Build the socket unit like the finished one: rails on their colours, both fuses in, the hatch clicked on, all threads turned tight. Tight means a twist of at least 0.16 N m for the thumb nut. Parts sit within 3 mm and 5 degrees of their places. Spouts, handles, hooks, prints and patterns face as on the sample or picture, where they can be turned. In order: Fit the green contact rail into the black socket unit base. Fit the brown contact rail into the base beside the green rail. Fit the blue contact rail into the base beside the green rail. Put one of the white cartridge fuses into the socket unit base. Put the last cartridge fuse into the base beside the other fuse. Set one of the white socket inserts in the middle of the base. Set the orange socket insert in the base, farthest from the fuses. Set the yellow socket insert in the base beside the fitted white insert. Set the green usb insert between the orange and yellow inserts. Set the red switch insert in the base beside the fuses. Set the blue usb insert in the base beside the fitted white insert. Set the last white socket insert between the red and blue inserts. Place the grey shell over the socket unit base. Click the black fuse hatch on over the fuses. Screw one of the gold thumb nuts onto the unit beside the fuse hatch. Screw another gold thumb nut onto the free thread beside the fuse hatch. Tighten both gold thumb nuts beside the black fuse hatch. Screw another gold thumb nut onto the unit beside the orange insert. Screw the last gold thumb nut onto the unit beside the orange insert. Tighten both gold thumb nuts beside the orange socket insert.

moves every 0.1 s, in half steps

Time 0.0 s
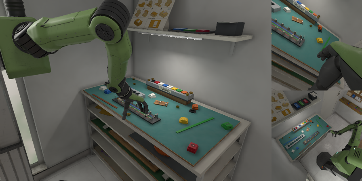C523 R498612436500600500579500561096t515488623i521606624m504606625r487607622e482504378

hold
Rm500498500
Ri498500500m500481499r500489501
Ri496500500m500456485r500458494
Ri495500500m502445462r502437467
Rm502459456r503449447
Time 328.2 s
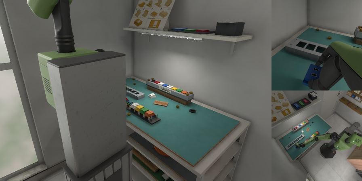C523 R444644610470589535572497569024t516520624i515573625m506545563r489543556e475607510

B460501482
B450501477
R506496497 B444501475
B440501474
B440502473
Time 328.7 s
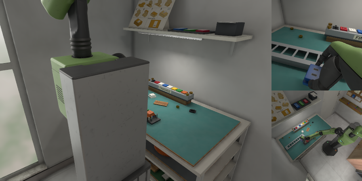C523 R483644587473589538578497562024t516520624i515573625m506545563r489543556e502607487

B444501475
B451501480
R496500501 B461501483
R494502503 B474501488
B487500495
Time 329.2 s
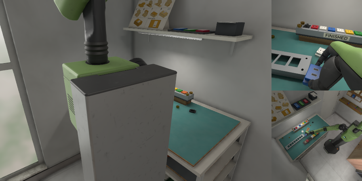C523 R510643568475588540582497557024t516520624i515573625m506545563r489543556e525607464

hold
hold
hold
hold
hold
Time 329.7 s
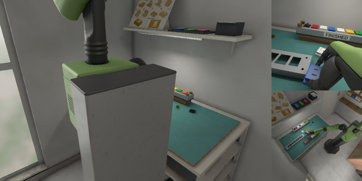C523 R509643568475588540582497557024t516520624i515573625m506545563r489543556e525607464

hold
R498500500
hold
hold
R490490481497496494500
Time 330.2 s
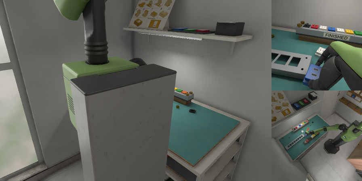C523 R509643567476589539582497557024t516520624i515573625m506545563r489543556e525607464

R477482462492492489500
R463480440490488488500
R452484425490486488500
R449490420500490500500
R453498421511494514500
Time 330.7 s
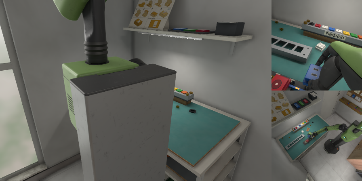C523 R498639549477591534576495565024t516520624i515573625m506545563r489543556e530612457

R464508435511498518500
R476514456507502515500
R484512479502502510500
R491508494
hold
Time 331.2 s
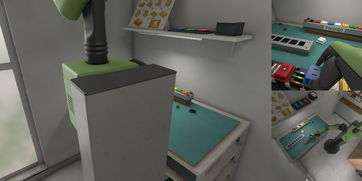C523 R494641541469587538576499564024t516520624i515573625m506545563r489543556e535616449

hold
R500498500
hold
hold
hold
R498500500
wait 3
R500500500500498500500
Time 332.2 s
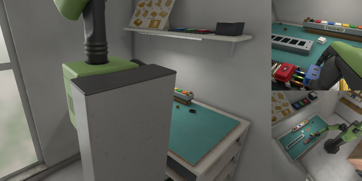C523 R494641541469587538576499565024t516520624i515573625m506545563r489543556e534616449

R500502500500498498500t499524494
R502504500500498498500
R500508500
R500512500500498500500
R500512500t502524494
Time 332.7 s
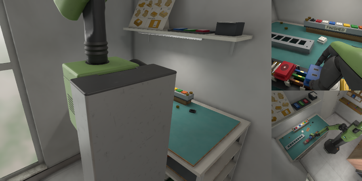C523 R494642541469588537575498566024t513520624i515573626m506545563r489543556e535616448

R500510500
R500510500
R500512500498500500500
R500512500
R500510500
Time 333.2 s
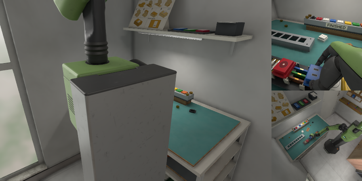C523 R494646541469588536575499566024t514520624i515573626m506545563r489543556e534617448

R500510500500500502500t503524494
R500510500
R500512500
R500510500
R498504500500500500500
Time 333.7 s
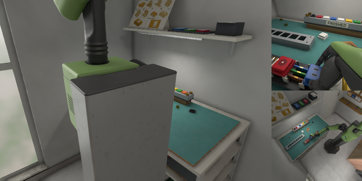C523 R494648541468587536575500567024t515520624i515573626m506545563r489543556e534617447

hold
hold
R498502500t501512498i502487497
Rt501500500i500499500
Rt500498500i500502500
Rt500497500i500503500
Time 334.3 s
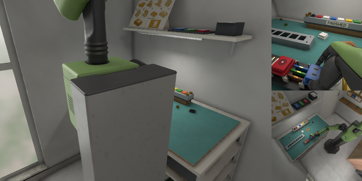C523 R494649541468587536575500567027t515518624i515575626m506545563r489543556e534617447

Rt500497500i500504500
Rt500493500i500508500m500499503r500499502
Rm500500506r501498506
R500500500i500504500m500500506r501498508
Rm500500506r501498506
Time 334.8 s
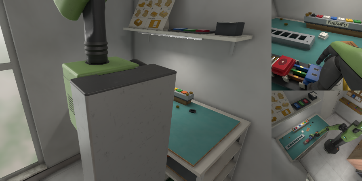C523 R494649541467587536575500567037t515511624i515583626m506544569r490541562e534617447

Rm500499505r500499504
Rm500499504r500500503
Rm500500503
hold
hold
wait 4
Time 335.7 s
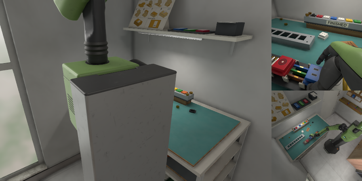C523 R494649541468587536575500567038t515511624i515583626m506544574r490540566e534617447

R500476498502500498500t500499500
R501452504503502495500
R513454536501504492500
R527476568498504490500
R537498589496504491500
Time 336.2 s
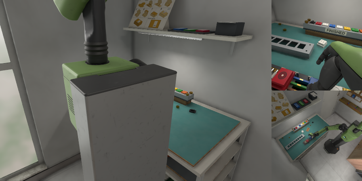C523 R497641549473589537576496565038t515510624i515583626m506544574r490540566e531614453

R545512591493506493500
R552520584496508499500
R552526572499510504500
R542526551501510506500
R528522531501506504500
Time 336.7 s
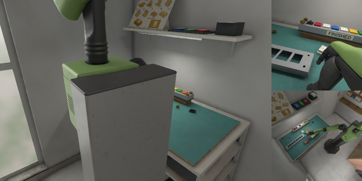C523 R509647570476590535580498559038t515510624i515583626m506544574r490540566e522606466

R517514513
R507504503
hold
hold
B501500499
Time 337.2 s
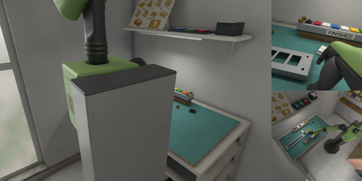C523 R511648572476590536581499559038t515510624i515583626m506544574r490540566e521605467

B509500492
B523500479
R501504504 B538499465
B549498456
B554498452
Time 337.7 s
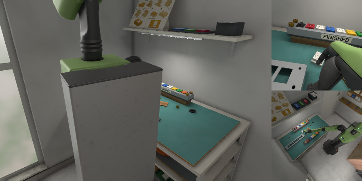C523 R523648580479590538586498551038t515510624i515583626m506544574r490540566e523605475

B553498453
B546498458
B534499468
B519500484
R497494494
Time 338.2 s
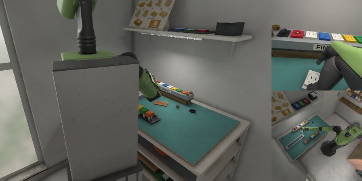C523 R540649591484590540592499539038t515510624i515583626m506544574r490540566e525605487

hold
hold
R502500500
hold
hold
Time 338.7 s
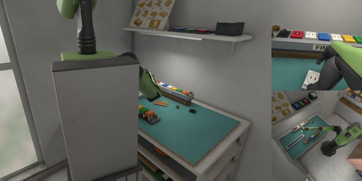C523 R540649590484590540592499539038t515510624i515583626m506544574r490540566e525605486

hold
hold
hold
hold
R496514501502498502500
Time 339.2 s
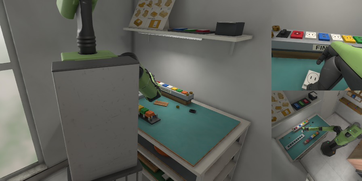C523 R540648590484590540592499539038t515510624i515583626m506544574r490540566e526605486

R494528501502496502500
R496536501503496504500
R498532500505498503500
R500520500
hold
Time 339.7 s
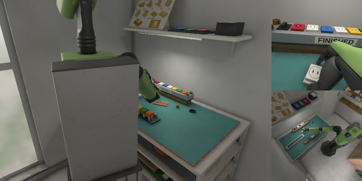C523 R539656591481589543591500541038t515510624i515583626m506544574r490540566e524607485

hold
hold
Rt500505500i500495500
hold
Rt500505500i500495500
Rt500504500i500495500
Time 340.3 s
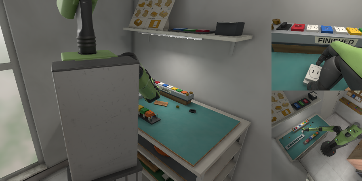C523 R539656591481588543591500541032t515514624i515578626m506544574r490540566e524607486

Rt500504500i500495500
Ri500494500
Rt500504500i500494500
Rt500503500i500496499
Rt500513498i501487497m500500498r500500498
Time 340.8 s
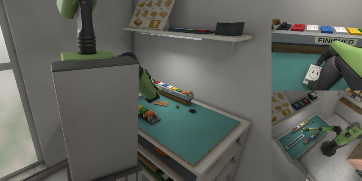C523 R539656591481588543591500541026t515517624i515573626m506544574r490540566e524606486

Rt501522495i502479494m500500497r500500497
Rt502525494i503477493m500500497
Rt502525494i504475493m500500497r500500497
Rm500500497r500500497
Rt501525494m500500497
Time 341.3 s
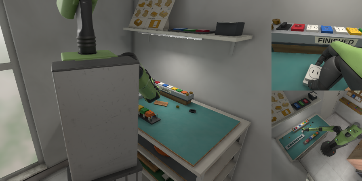C523 R539656591481589543591500541024t516519624i516572626m506544569r490541561e524607486

Rm500500497r500500497
R500486500
R500462498502502498500m500500497r500501497
R500444498501502496500
R498442498499502496500m500500497r500501498
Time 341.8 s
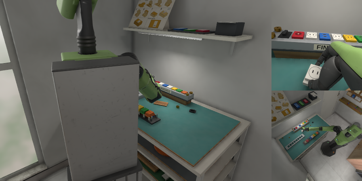C523 R539647591484589543592497540024t516519624i516572626m506544565r490541557e526606485

R498458500500502498500
R498480502
Rm500501499r499501499
R500500500500500500500
hold
B496500505
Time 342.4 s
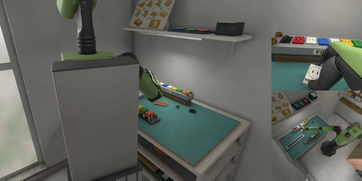C523 R539643591485589543592497539024t516519624i516572626m506545563r489543556e527605485

B486500518
R500498498 B473499536
R497494494 B461498554
B454497564
R499496496 B452497565
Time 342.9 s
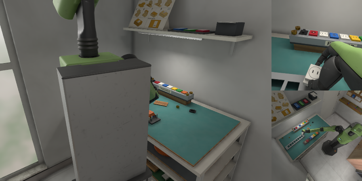C523 R517643586479589541586497552024t516519624i516572626m506545563r489543556e521605480

B455497560
B463498550
B475498534
B488499515
R501504504
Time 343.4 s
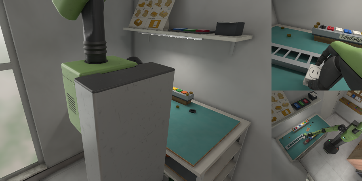C523 R494643576472589537576497565024t516519624i516572626m506545563r489543556e515605473

hold
hold
hold
hold
hold
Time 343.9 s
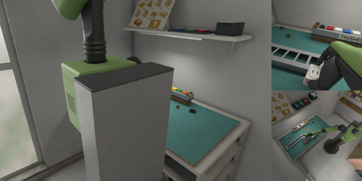C523 R496643577473589537577496564024t516519624i516572626m506545563r489543556e515605473

hold
R494486489499498496500 B500500500
R489472474497496492500
R482468455492494487500
R475472440489492486500
